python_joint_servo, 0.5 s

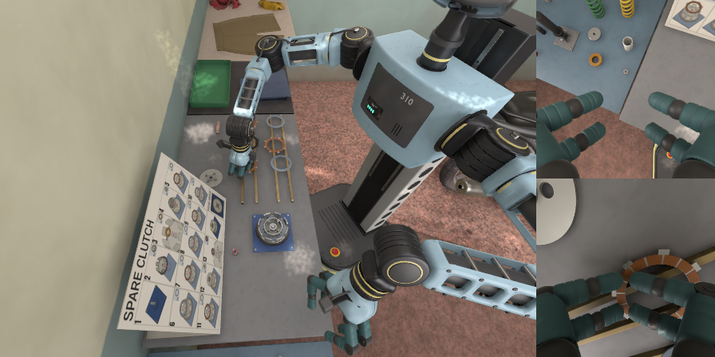R joints 72 45 -92 95 -104 76 10, 479 -191 704, 0 0 -100, -74 -68 -1, 4, tips 19 -10 109, 19 11 109, -19 10 108, -19 -10 109. L joints 102 77 -99 117 -109 76 -48, 512 348 894, 45 12 -89, 1 -99 -12, 41, tips 19 28 113, 19 -28 113, -19 -28 113, -19 28 113. Torso joints 579. Base. Camera 653 348 1450, -27 -52 -81, -91 42 4
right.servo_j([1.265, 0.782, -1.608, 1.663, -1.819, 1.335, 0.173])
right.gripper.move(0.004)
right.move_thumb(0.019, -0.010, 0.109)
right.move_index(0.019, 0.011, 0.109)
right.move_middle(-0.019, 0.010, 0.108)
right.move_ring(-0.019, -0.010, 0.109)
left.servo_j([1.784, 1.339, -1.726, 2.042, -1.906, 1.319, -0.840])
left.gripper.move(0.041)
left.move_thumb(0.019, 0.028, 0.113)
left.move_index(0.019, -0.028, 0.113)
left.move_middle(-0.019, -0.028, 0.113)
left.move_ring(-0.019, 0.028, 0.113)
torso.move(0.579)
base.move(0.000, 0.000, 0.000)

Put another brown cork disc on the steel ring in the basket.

right.servo_j([1.317, 0.769, -1.564, 1.852, -1.935, 1.331, 0.439])
right.gripper.move(0.000)
right.move_thumb(0.019, -0.007, 0.108)
right.move_index(0.019, 0.008, 0.107)
right.move_middle(-0.019, 0.007, 0.106)
right.move_ring(-0.019, -0.007, 0.106)
left.move_thumb(0.019, 0.029, 0.113)
left.move_index(0.019, -0.029, 0.113)
left.move_middle(-0.019, -0.029, 0.113)
